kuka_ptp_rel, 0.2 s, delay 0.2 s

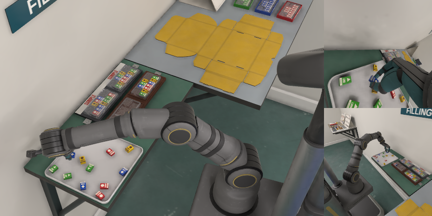R joints -20 38 3 67 -39 84 105, 558 83 847, -1 -2 -100, 25 -97 2, 5, tips 13 27 104, 13 52 105, 6 37 56. Torso joints 373. Base. Camera 72 717 1829, 21 -66 -72, -95 -31 1

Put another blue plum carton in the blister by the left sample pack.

PTP_REL {A1 4.09, A2 -8.42, A3 0.05, A4 12.36, A5 -2.85, A6 -14.50, A7 -10.95}
GRIP(0.0)
